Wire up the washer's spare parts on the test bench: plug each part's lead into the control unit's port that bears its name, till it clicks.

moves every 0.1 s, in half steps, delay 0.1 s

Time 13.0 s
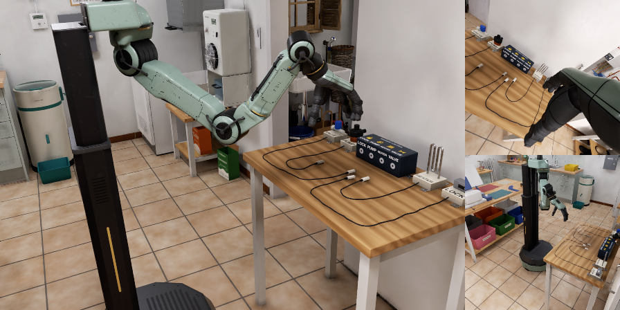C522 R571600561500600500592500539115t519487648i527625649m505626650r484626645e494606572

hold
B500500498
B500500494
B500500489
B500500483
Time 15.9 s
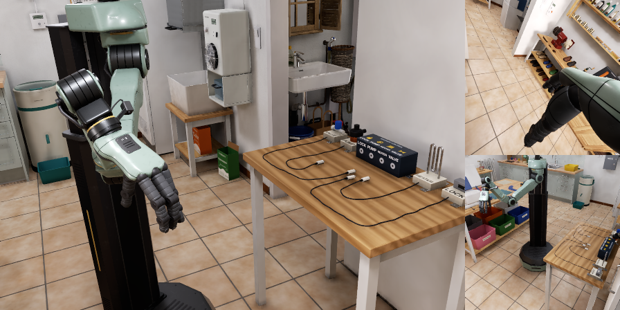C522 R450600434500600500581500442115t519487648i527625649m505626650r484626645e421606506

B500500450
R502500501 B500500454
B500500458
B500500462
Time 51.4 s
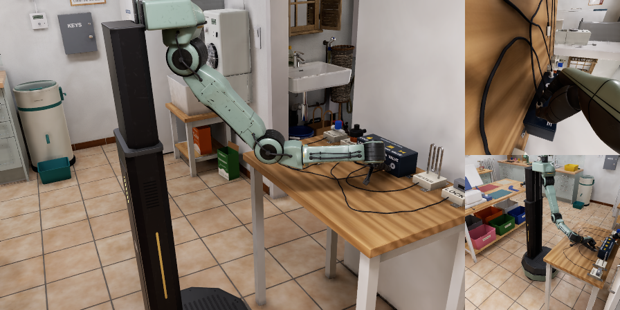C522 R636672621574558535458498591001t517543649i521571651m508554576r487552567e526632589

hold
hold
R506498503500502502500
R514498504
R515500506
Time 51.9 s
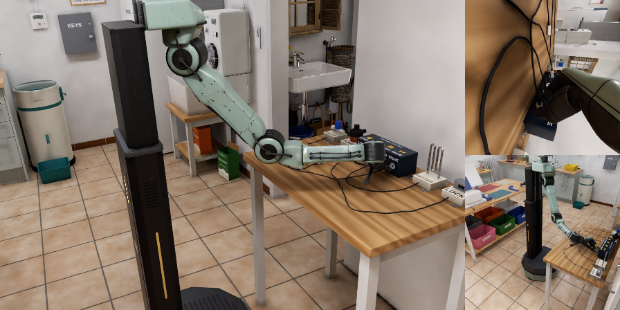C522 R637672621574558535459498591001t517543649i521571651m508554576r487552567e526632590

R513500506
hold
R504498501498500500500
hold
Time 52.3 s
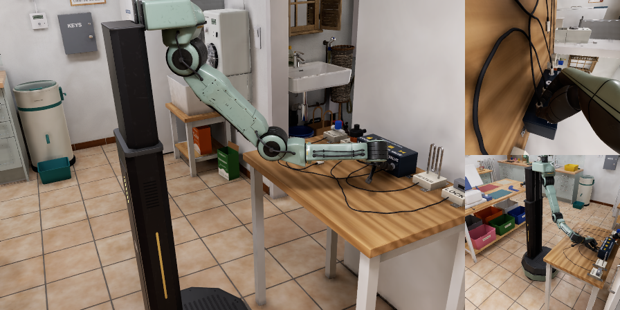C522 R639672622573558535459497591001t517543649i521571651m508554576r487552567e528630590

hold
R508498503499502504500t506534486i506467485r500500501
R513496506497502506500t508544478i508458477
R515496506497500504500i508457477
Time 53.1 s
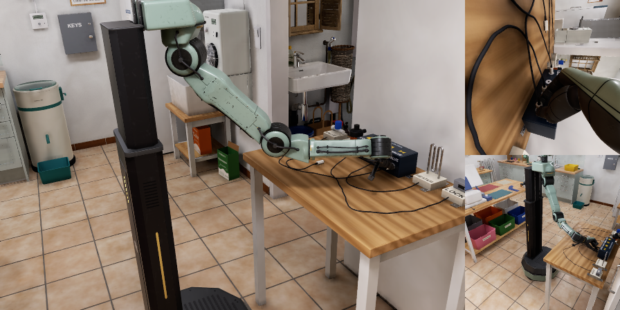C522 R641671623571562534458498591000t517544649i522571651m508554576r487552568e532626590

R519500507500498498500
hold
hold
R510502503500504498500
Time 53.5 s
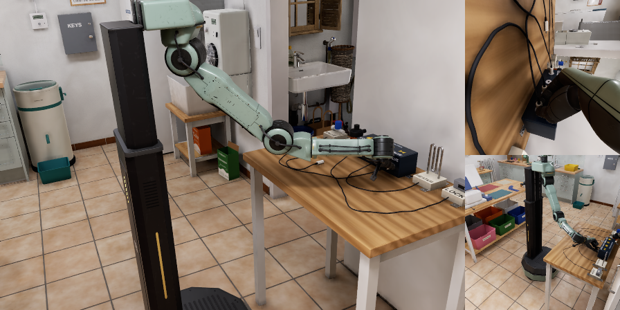C522 R641671623570562536456498590000t518544649i523572651m508554576r487552567e534624590

R500502502500510498500
R496502501500510500500
R494500501500508500500
hold
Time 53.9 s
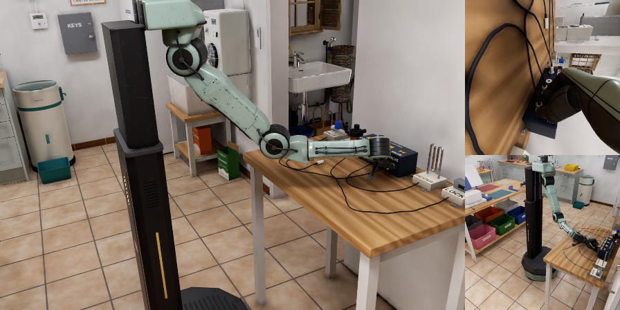C522 R641671623572561532461498592000t516544649i522571651m508554576r487552567e530629591

R496500499
hold
Rt511543478i508457476
Rt508534485i505466484
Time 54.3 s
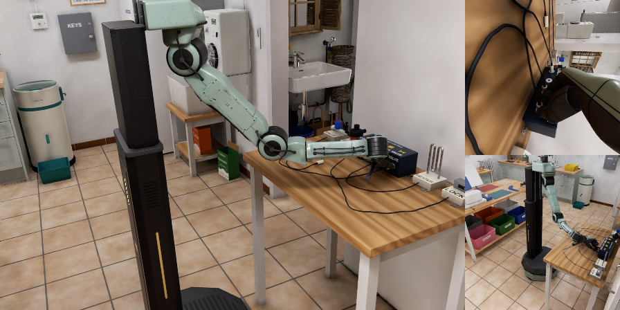C522 R641672623573561531463498593000t515545648i522571651m508554576r487552567e529630591

Rt503512496i502488496
Rt500499500i500501500
hold
Ri499500500
Rt501500500i500500499
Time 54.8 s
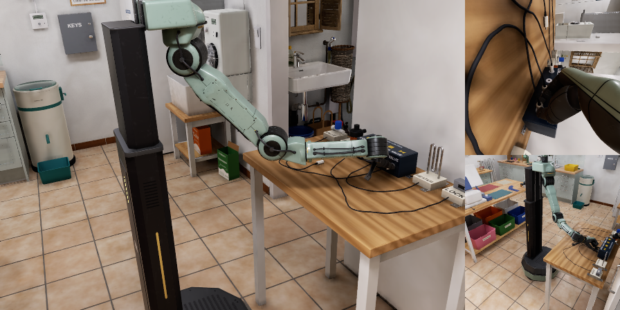C522 R641672623573561531463498593003t514542649i522574651m508554576r487552567e528630591

Rt501498500i500502500
Rt502493499i499506499m500499503r500499504
Rt504490499i498507499m500499504r500499506
R500500500t504494500i499504499m500499509r500499506
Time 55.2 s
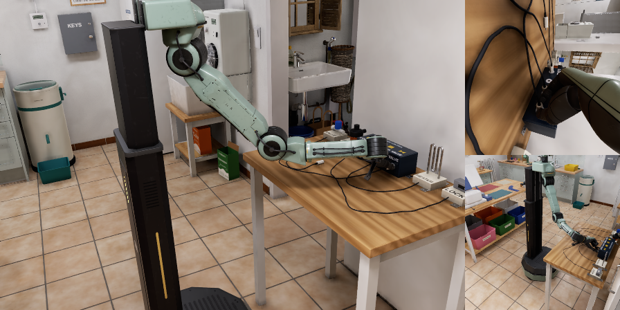C522 R640672623573561531463498593006t515540649i522576651m508554577r487551568e528630591

Ri499500500m500499505r500499507
Ri500498500m500500503r500499506
R500498500t501501500m500500503r500498505
R500490500t500501500i500498500m500501504
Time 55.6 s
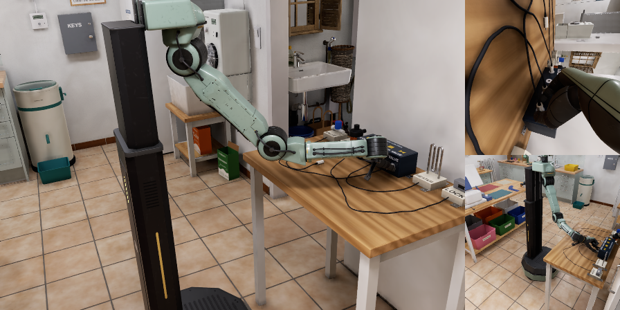C522 R640672623573561531463498593013t519534648i520579650m508553584r487550577e528630591

R493480503m500500503
R476466513m500500503
R456458524
R434468534498498500500m500500502
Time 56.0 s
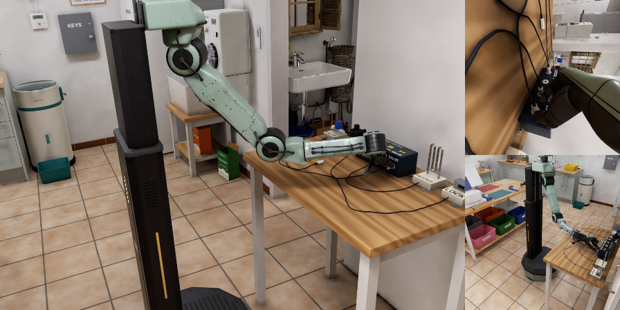C522 R638667624573561531463498593012t519534648i521578650m508553587r487548579e526632592

R419488542498494502500
R412500547500494502500
R412502547500494502500
R410502547498494502500
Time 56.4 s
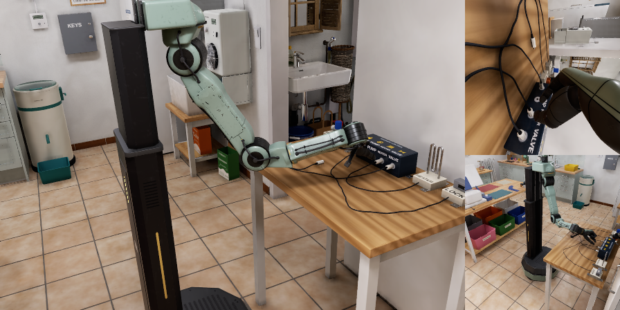C522 R621663632572562531461499592012t519534648i521578650m508553589r487548579e512642596

R410502545498494502500
R410502547500492502500
R412506547499492504500
R414512546499494504500
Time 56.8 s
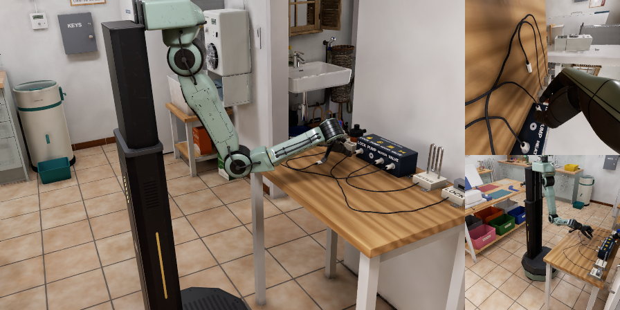C522 R601663643570564533457500590012t519534648i521578650m508553589r487548579e496650600

R414514544500494502500
R423514539500494502500
R438514533
R460510522
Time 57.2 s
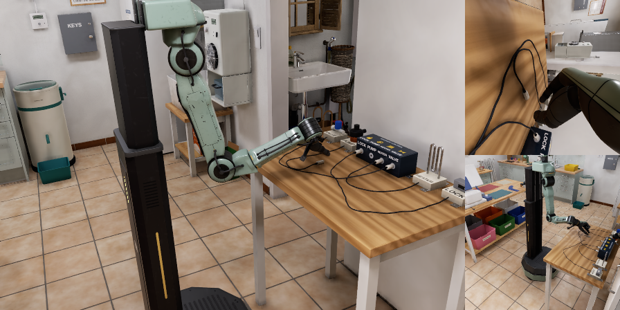C522 R582666652567565535453500588012t519534648i521578650m508553589r487548579e481654602

R480504511
R493502505
R498500502500498500500
R500500500
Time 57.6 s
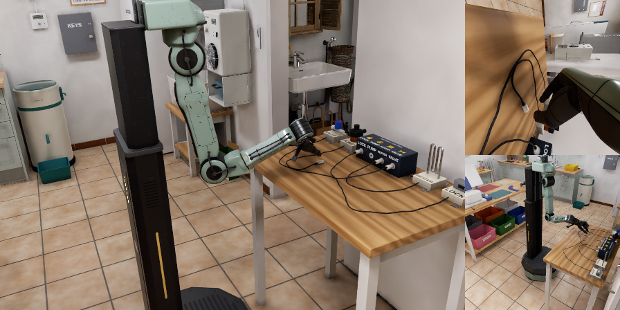C522 R576667655567565536453500588012t519534648i521578650m508553589r487548579e475655603

hold
hold
R506508503502500498500
R513520508505500495500
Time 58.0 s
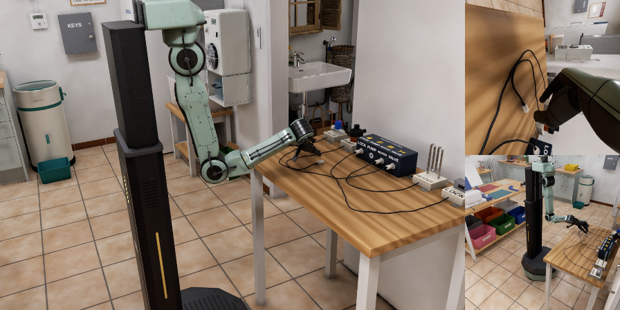C522 R577667656567565536452500588012t519534648i521578650m508553589r487548579e475655603

R519538511508498489500
R519550511510498487500
R511546506
R504534503
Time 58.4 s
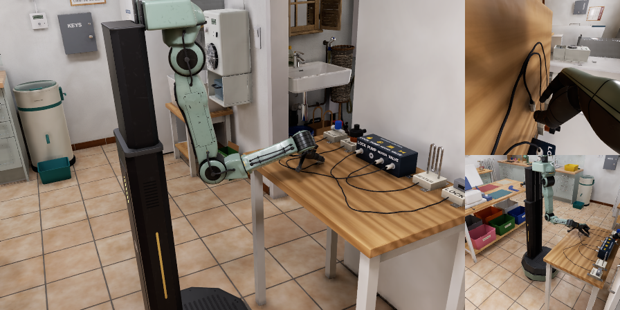C522 R580676658570558540451498587012t519534648i521578650m508553589r487548579e474655603

R500520500
R498510500
hold
hold
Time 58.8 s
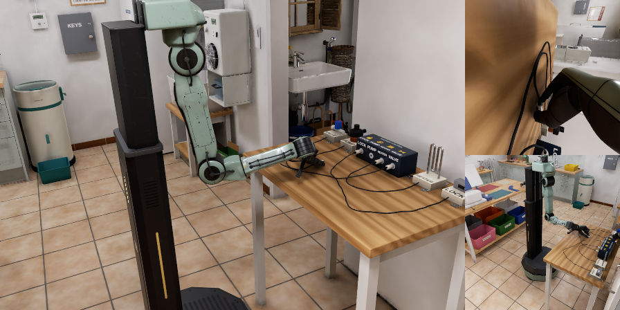C522 R581680658571558540451498587012t519534648i521578650m508553589r487548579e473655603

hold
Rt500503500i500497500
Rt500504500i500495500
Rt500504500
Rt500504500i501495500
Rt500504500i501495500
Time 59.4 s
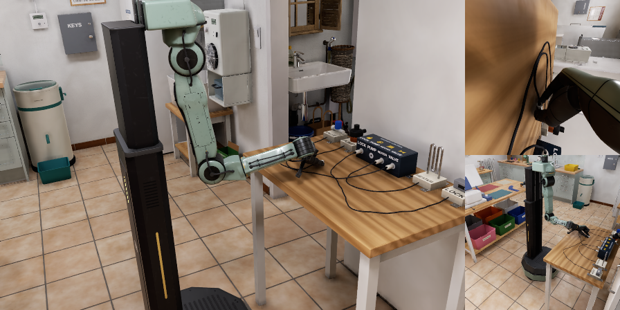C522 R581680658571558540451498587006t519538648i521574650m508553589r487548579e473655603

Rt500504500i500497500
Rt501506498i501493497m500500499
Rt501513496i502486495m500500496r500500497
Rt502516494i503483493r500500496
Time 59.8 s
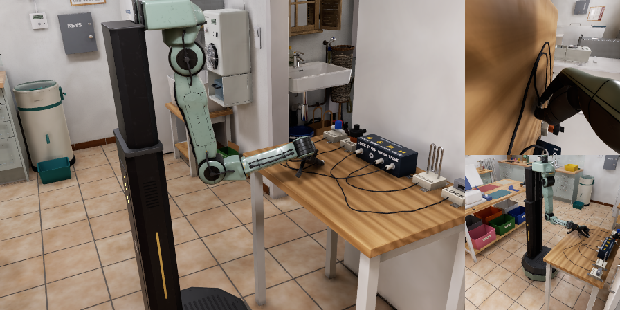C522 R581680658571558540452498587003t519540649i521572651m508553589r487548579e473655603

Rt501510497i501490497m500500496
Rt501507498i501492498m500500496r500500497
Ri501493498m500500496r500500497
Rm500500496r500500497
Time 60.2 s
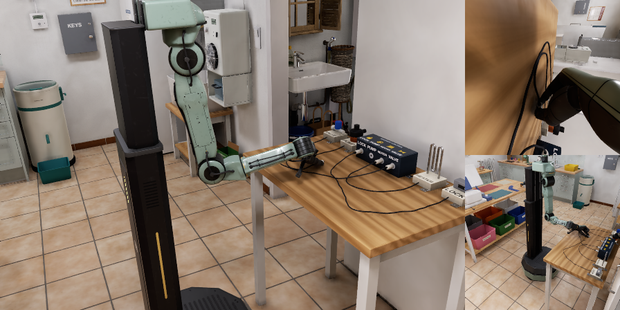C522 R581680658571558540452498587003t519540648i521571650m508553584r487548575e473655603

Rm500500496r500501497
R500496500r500501497
R500486500m500500497r500501497
R504464499m500501497r500501497
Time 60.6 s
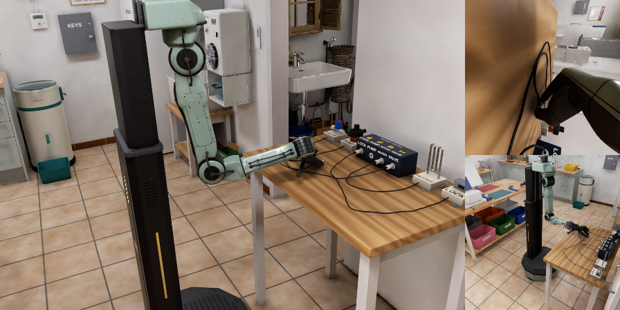C522 R581679658571558540452498587003t519540648i521571650m508553579r487549571e473655603

R510438498500502498500
R528434490
R558452478502504500500m500500499r500502499
R581472472502504500500
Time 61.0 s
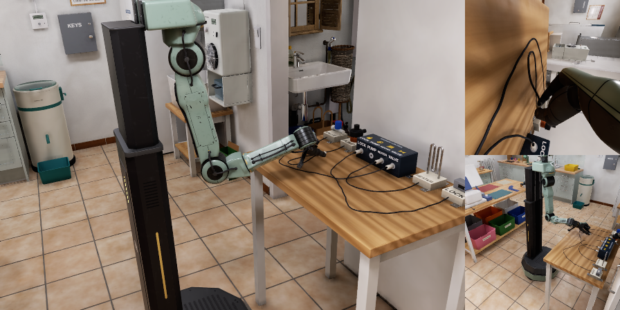C522 R584668657572557540452499588003t519540648i521571650m509554576r487550568e478655603

R590490469500504500500
R590498469500506500500t502509497i502491497
R588502469t502511497i502489496
R585508476500504498500t502513496i502487496
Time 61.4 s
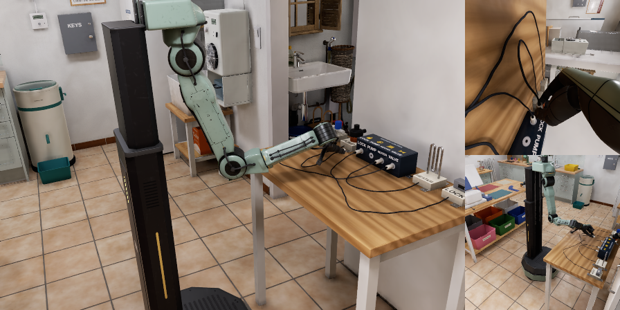C522 R603665650573557538456497590003t519540648i521571650m509554576r487552567e495651602

R579520486500506500500t502515495i502486495
R565528498t502517494i502484494
R545528507t503519494i503482493
R525520508
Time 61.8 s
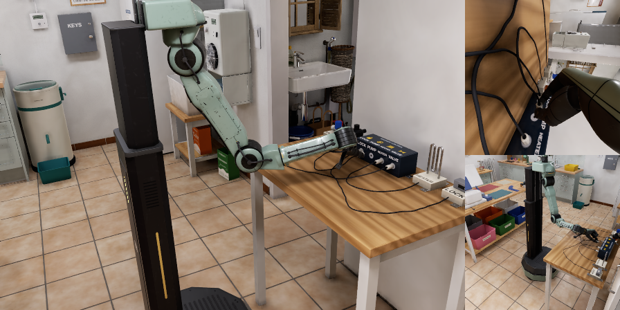C522 R620668647574557536458497591002t520541648i521570650m509554576r487552567e509644601

R511512506498502498500
Rt502515496i502485495
R500502502t501509497i501491497
R500500500500500500500t501507498i501493498
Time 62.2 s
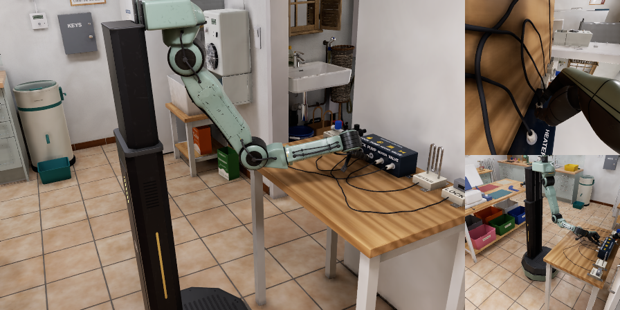C522 R624672648574557535458498591002t520541648i521570650m509554576r487552567e512643601

hold
Rt502508498
R504500503500500502500
R509502505499502504500
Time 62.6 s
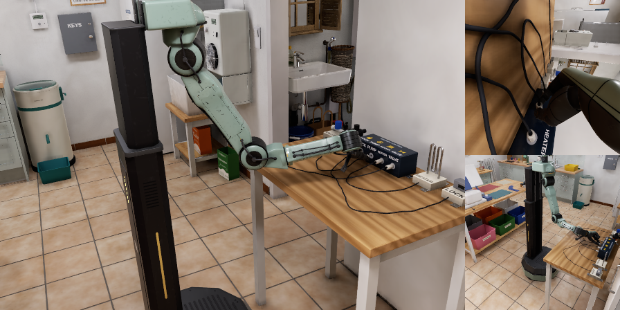C522 R624672648574557535458498591003t520540648i521571650m509554576r487552567e512643601

R513502506
R513500506498500502500
R510498503
R506498503500498500500
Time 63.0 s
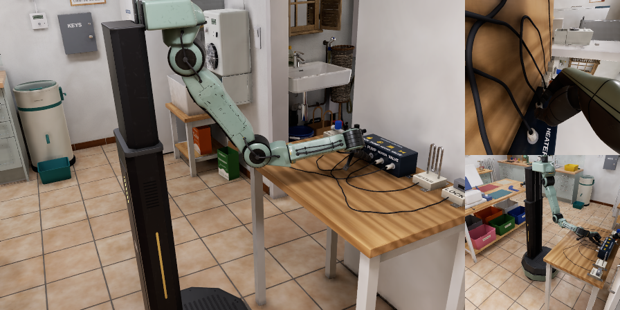C522 R627672649573559534459498591003t521540648i521571650m509554576r487552567e515641602

Rt500510497i502491497
Rt500512496i502489496
Rt500514496i502487495
Rt500515495i502484494
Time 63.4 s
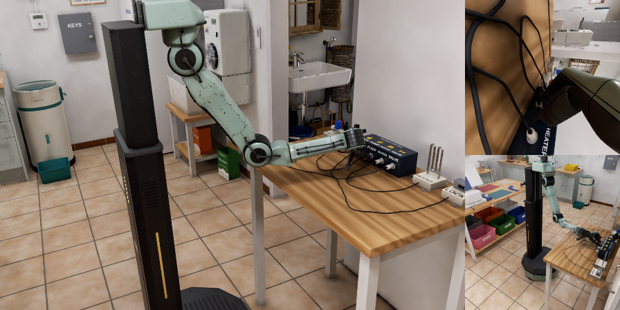C522 R627672649573559535458498591003t521541648i522571650m509554576r487552567e515640602

R506500503t501526490i504474489m500500501r500499501
R510500502500498500500t505538482i508462480
R512500502500494500500t505539481i504462479
R511502506500494500500t509538482i498463479r499501499
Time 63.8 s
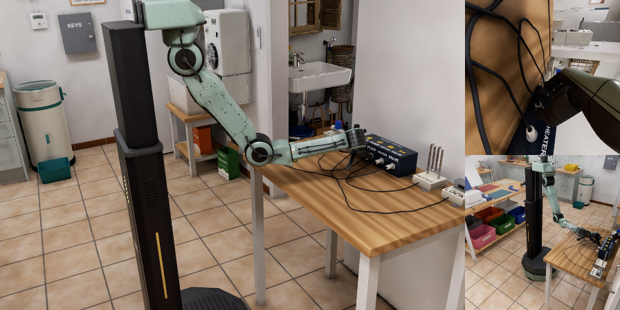C522 R628672649572559536457498590000t515543647i528569650m509554576r487551568e517640602

R517498509500496498500m500500499
R521496509500496498500t514538482i506463479
R523498510500496498500t510538482i506462479
R525498508500496498500
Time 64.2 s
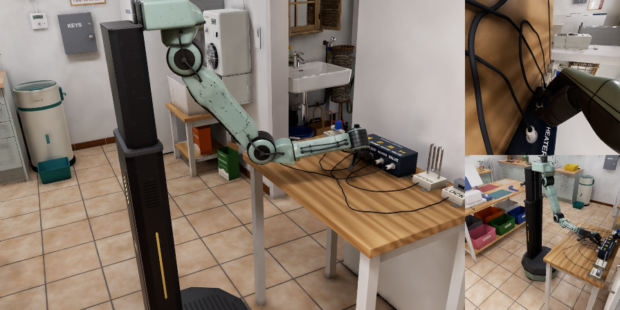C522 R628672650571559538454498589001t518541648i523569649m509554576r486552567e519638602

R521498505
hold
hold
R510500503500506498500
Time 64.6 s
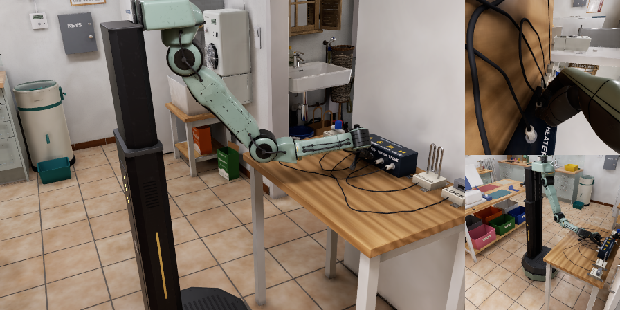C522 R629672650570560540452497588001t519542648i523569649m509554576r486552567e521637602

R502500500500510498500
R498500500500510498500
R494500497500508498500
hold
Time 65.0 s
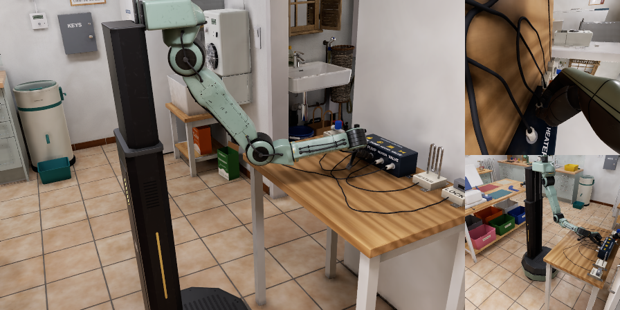C522 R628672650572559535458498591001t517541647i522569649m509554576r486552567e517639602

R496498497
hold
hold
R498498500
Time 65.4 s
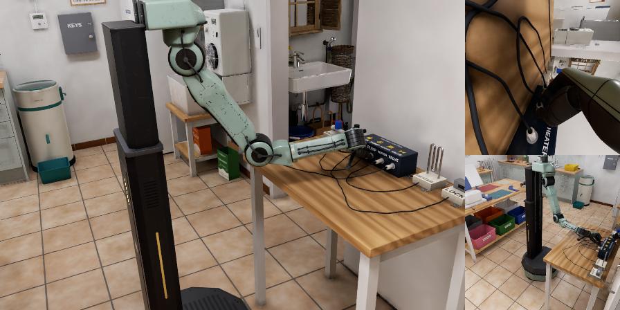C522 R628672650573559535459498591001t516542647i522569649m509554576r486552567e516640602

hold
R498498498t509539481i507462479
hold
R500500500
hold
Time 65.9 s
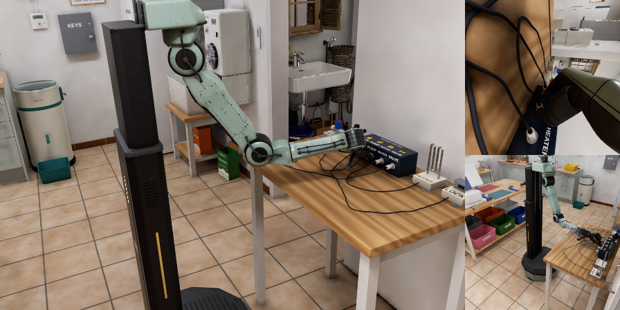C522 R628672650573559535459498591001t516542647i522569649m509554576r486552567e516640602

hold
hold
Rt507529488i504472487
R498498498t502509497i501492497
R497498495t500499500i499500500
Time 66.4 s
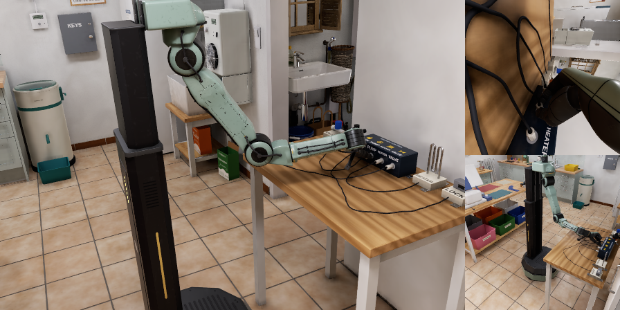C522 R628672650573559534459498591001t517542647i524569650m509554576r486552567e516640602

Ri499500500
Rt500499500i499500500
Rt501499500
Rt501497500i500502499
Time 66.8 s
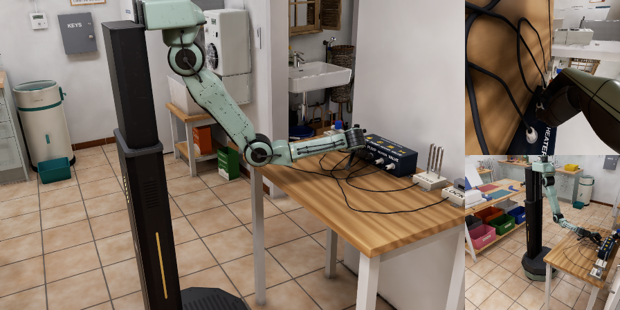C522 R628672650573559535459498591004t516540648i522572650m509554576r486552567e516640602

Rt501492500i499507499m500500502r500498504
Rt502490501i498512499m500499509r500499506
Rt502489501i498514500m499500508r501499506
Rt502489501i499512501m499500507r501499507
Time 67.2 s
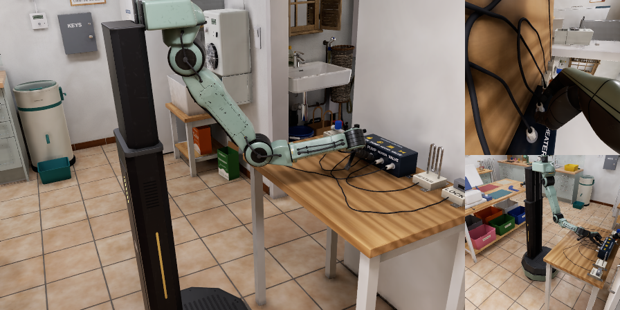C522 R628672650573559535459498591017t518531648i520581649m509553581r486551572e516640602

Rm500499506
Rt501495500r500498505
Rm500500504
hold
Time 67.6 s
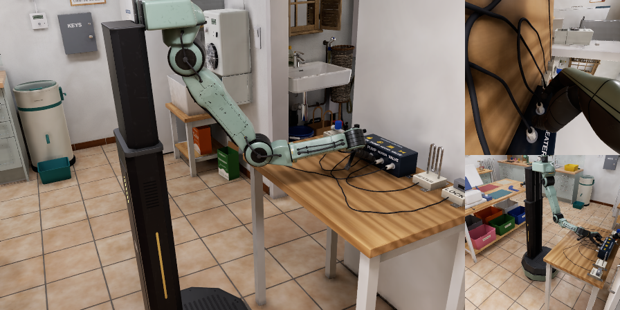C522 R628672650573559535459498591030t519522649i520590650m508552588r487549578e516640602

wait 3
R500498500
R500488500
R496474499
R481450491
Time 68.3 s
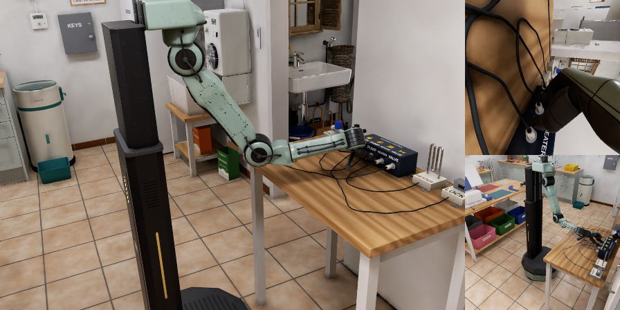C522 R628671650573559535459498591031t519522649i520591650m508553589r487548579e516640602

R462434482
R437446472498500502500
R419468461497500504500
R409482458497500504500
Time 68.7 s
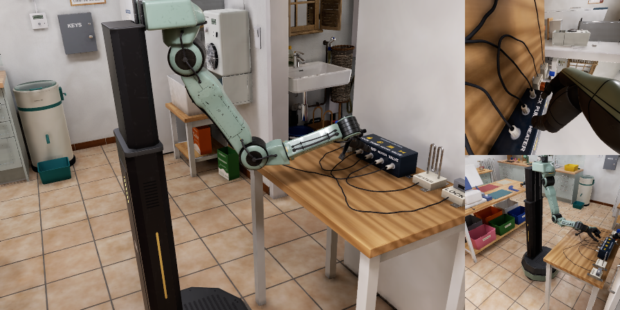C522 R619659646573559534459499591031t519522649i520591650m508553589r487548579e510643601

R407488458497498504500
R407490458497498504500
R411490458497500506500
R425492464
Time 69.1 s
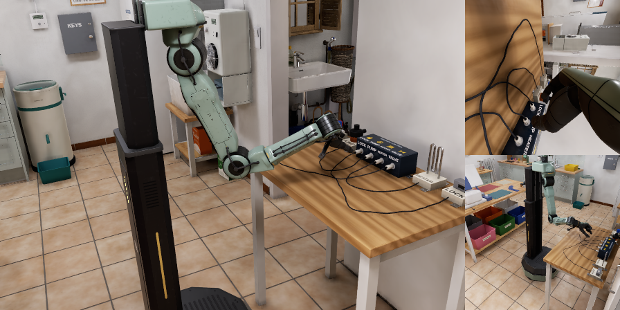C522 R599656636572562533459500591031t519522649i520591650m508553589r487548579e495650598

R441494473497498504500
R464498484
R483500491
hold
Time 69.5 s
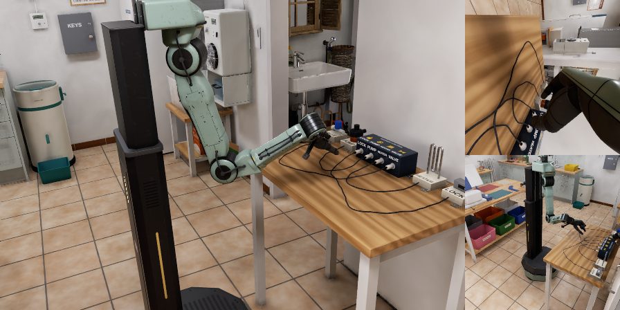C522 R585654630570564532458500591031t519522649i520591650m508553589r487548579e486653598

hold
hold
hold
hold
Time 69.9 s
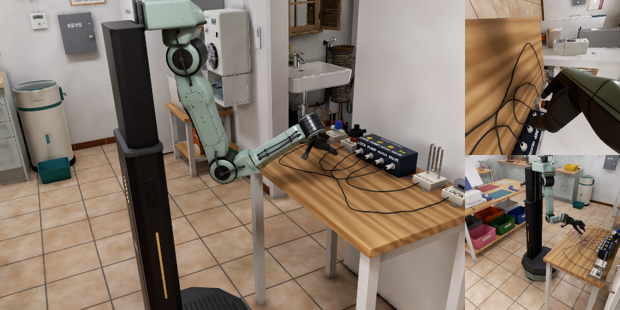C522 R585654630570564532458500591031t519522649i520591650m508553589r487548579e486653597

hold
hold
hold
hold
